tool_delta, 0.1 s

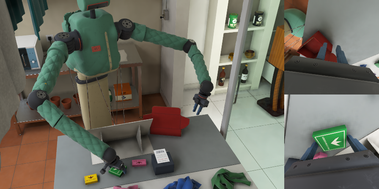R -180 1340 1184, 16 93 32, -89 0 46, 97. L 365 1195 1576, -28 96 -9, 50 6 -86, 30. Base. Camera 2138, -1 55 84, 100 2 0

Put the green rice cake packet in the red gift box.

R500500500500500500497 L500500500 B500500500
